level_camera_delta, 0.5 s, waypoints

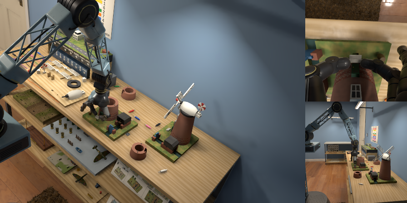R -125 1056 1236, -2 100 1, -77 -2 63, 20, tips 0 -24 158, 30 101 173, 0 19 160, -30 100 173. Base. Camera 1106, 11 58 80, 98 -18 0

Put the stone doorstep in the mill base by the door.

R501510501500500500485t500503498i500500500m500495498r500500500 B500500500
